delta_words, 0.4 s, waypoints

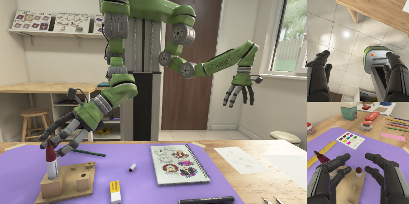R -262 208 366, -67 55 -49, -59 0 81, 33, tips 18 -24 146, 18 24 147, -18 25 147, -18 -24 147. L 437 169 752, 0 100 0, -92 0 -40, 126, tips 18 74 147, 18 -74 147, -18 -74 147, -18 74 147. Base. Camera 301, 1 23 97, 100 -3 0

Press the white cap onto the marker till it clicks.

R left 4 down 2 near 1 tipaway 1 tipright 1 open 1t500500500i500500500m500499500r500500500 L right 0 B500500500
